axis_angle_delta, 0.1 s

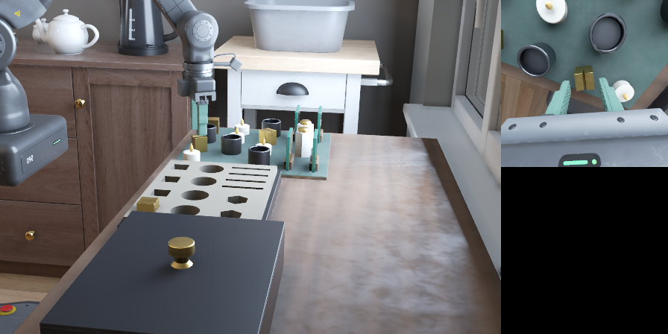R 468 169 64, 0 0 -100, 49 -87 0, 43. Base. Camera 800 -1253 464, -14 94 -32, 99 15 1

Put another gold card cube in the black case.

position: 0.1 0.1 -1.6
base: 0.0 0.0 0.0
